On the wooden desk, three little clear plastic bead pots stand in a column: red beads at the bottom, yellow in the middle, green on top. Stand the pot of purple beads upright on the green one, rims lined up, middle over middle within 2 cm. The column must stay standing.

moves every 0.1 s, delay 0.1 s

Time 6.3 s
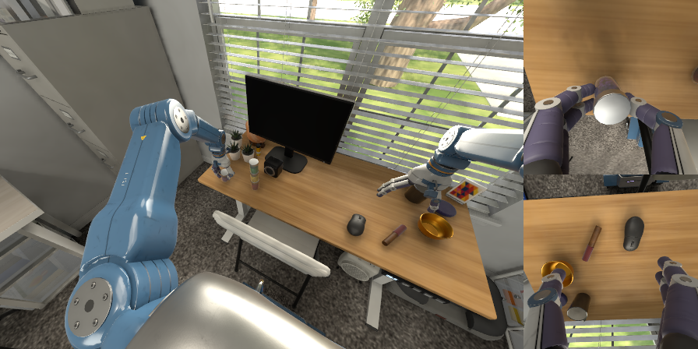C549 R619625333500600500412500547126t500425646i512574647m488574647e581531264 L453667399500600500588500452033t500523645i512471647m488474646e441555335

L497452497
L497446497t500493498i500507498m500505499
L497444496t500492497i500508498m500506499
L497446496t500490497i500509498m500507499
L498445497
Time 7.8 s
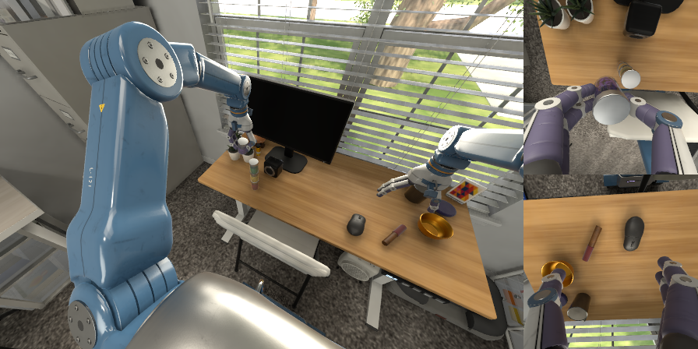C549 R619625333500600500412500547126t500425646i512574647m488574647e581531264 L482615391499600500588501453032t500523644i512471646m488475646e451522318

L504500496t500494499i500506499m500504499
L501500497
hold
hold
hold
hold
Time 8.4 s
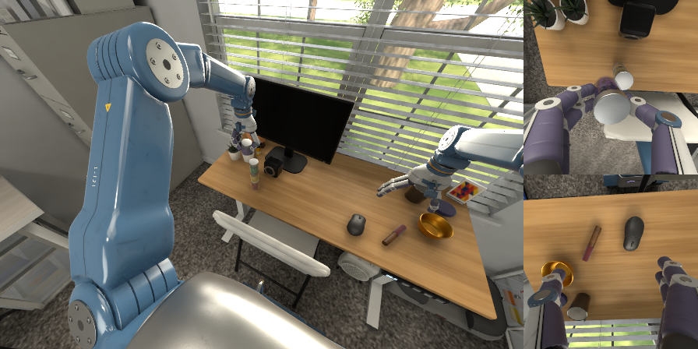C549 R619625333500600500412500547126t500425646i512574647m488574647e581531264 L484615391500600500588500453033t500523645i512471647m488475646e454521318

hold
L497498497
hold
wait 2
L504500495500500499500
L510502493499500497500
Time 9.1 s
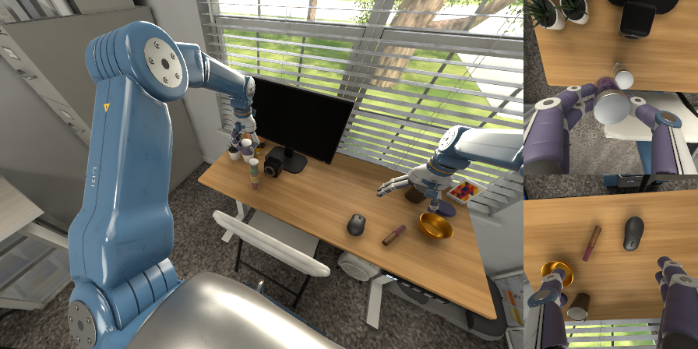C549 R619625333500600500412500547126t500425646i512574647m488574647e581531264 L484615390500600500588500453033t500523645i512471647m488474646e453521318

L513507491497500495500
L513513491496500494500
L507516494496500494500
L501515497496499494500
L497511498497499494500
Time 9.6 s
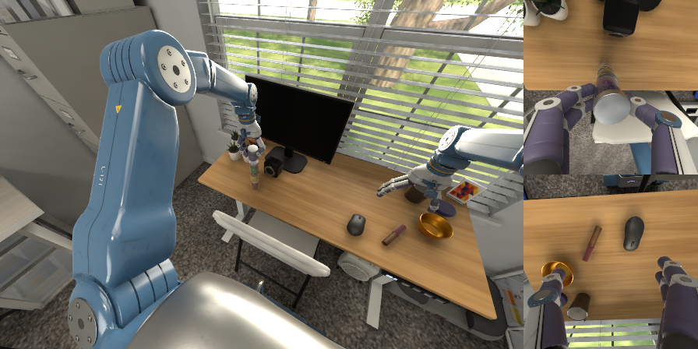C549 R619625333500600500412500547126t500425646i512574647m488574647e581531264 L491621387509599494587489453033t500523645i512471647m488474646e455523320

L497507498498500496500
L497503498499500498500
hold
R499499498 Lt500492497m500505499
Lt500494498m500504499
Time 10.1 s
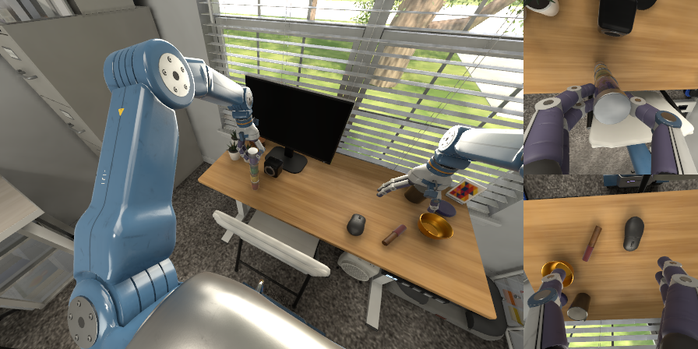C548 R619625333500600500412500547126t500425646i512574647m488574647e581531264 L491624387514599491587483453033t500523645i512471647m488475646e453526322

Lt500495498i500505499m500503499
Lt500499500i500502500m500501500
Lt500501500i500499500m500499500
Lt500503500i500497500m500497500
Lt500505500i500495500m500495500
Lt500515500i500487500m500487500
Li500492500m500490501
Lt500509501i500497500
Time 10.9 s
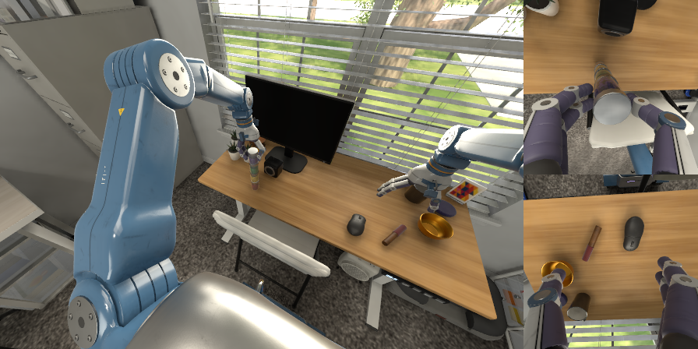C549 R619625333500600500412500547126t500425646i512574647m488574647e581531264 L491624387514599491587483453046t500530645i512465647m488469646e453526322

Lm500498500
hold
L498498498
L498492498
L498484498
L498472498
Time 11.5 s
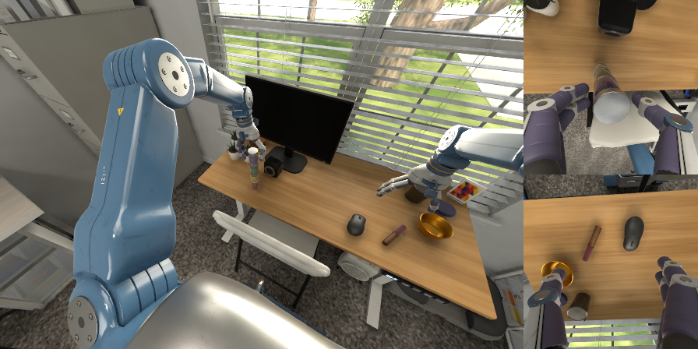C549 R619625333500600500412500547126t500425646i512574647m488574647e581531264 L491623387515599491587483453060t500539646i512462647m488462647e453526322

L498461498
L498454497
L498456497
L498465498
L498477498
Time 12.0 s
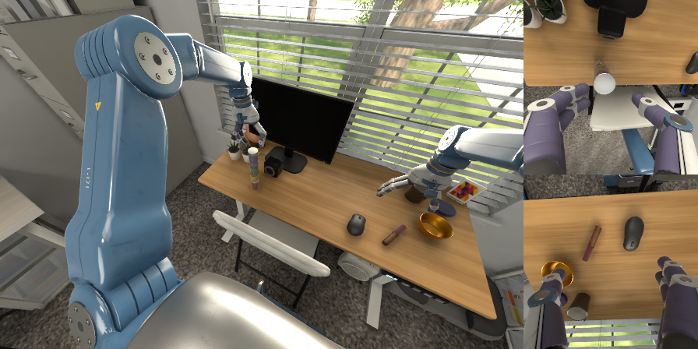C548 R619625333500600500412500547126t500425646i512574647m488574647e581531264 L491604387514599491587483453060t500539646i512462647m488462647e452519316

L498490498
L498496498
hold
hold
hold
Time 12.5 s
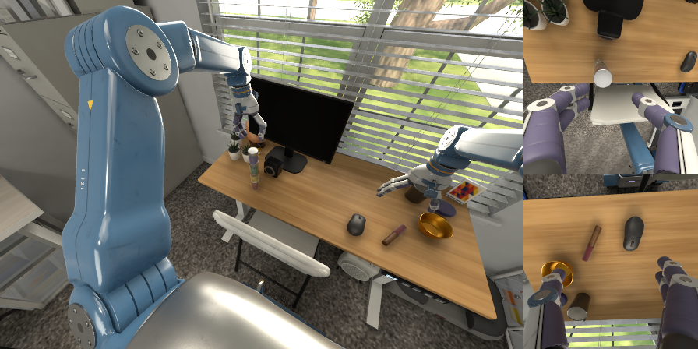C549 R619625333500600500412500547126t500425646i512574647m488574647e581531264 L491598387514599491587483453060t500539646i512462647m488462647e452518315

hold
hold
hold
hold
hold
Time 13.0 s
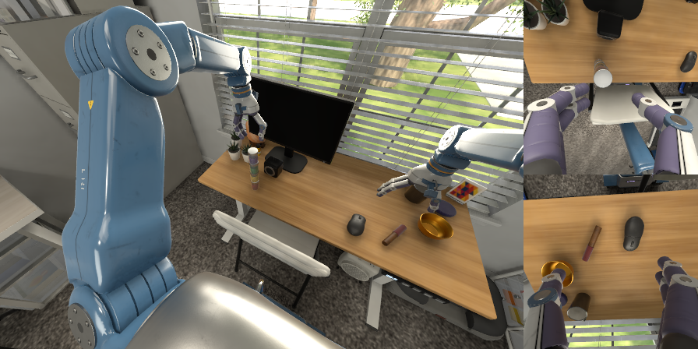C549 R619625333500600500412500547126t500425646i512574647m488574647e581531264 L491598387514599491587483453060t500539646i512462647m488462647e452518315

done
